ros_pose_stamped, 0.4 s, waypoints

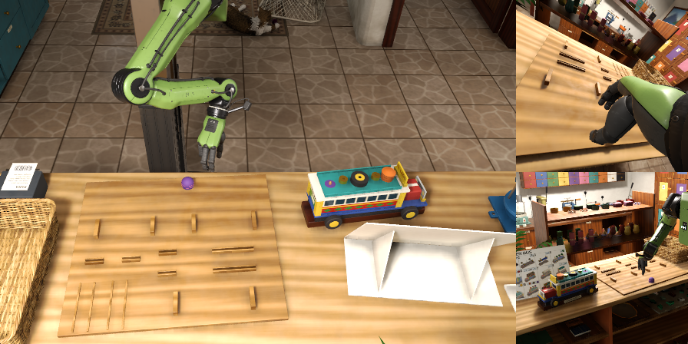R 113 -401 116, 0 -10 -100, -35 -93 9, 53, tips 15 13 124, 23 81 126, 6 80 125, -10 40 66. Base. Camera 202 -1473 1172, 3 70 -72, 100 0 4
pose: {position: {x: 0.1132, y: -0.4015, z: 0.1163}, orientation: {x: 0.983, y: -0.177, z: 0.011, w: 0.048}}
gripper: {position: 0.0529}
thumb: {thumb_x: 0.0151, thumb_y: 0.0129, thumb_z: 0.1244}
index: {index_x: 0.0232, index_y: 0.0813, index_z: 0.1255}
middle: {middle_x: 0.0063, middle_y: 0.0804, middle_z: 0.1251}
ring: {ring_x: -0.0099, ring_y: 0.0400, ring_z: 0.0659}
base: {forward: 0.0000, left: 0.0000, turn_left: 0.000}

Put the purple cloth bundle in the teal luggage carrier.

pose: {position: {x: 0.1078, y: -0.4017, z: 0.1173}, orientation: {x: 0.983, y: -0.177, z: 0.014, w: 0.051}}
gripper: {position: 0.0527}
thumb: {thumb_x: 0.0153, thumb_y: 0.0131, thumb_z: 0.1244}
index: {index_x: 0.0234, index_y: 0.0811, index_z: 0.1250}
middle: {middle_x: 0.0062, middle_y: 0.0806, middle_z: 0.1251}
ring: {ring_x: -0.0099, ring_y: 0.0400, ring_z: 0.0660}
base: {forward: -0.0472, left: 0.0024, turn_left: -0.101}
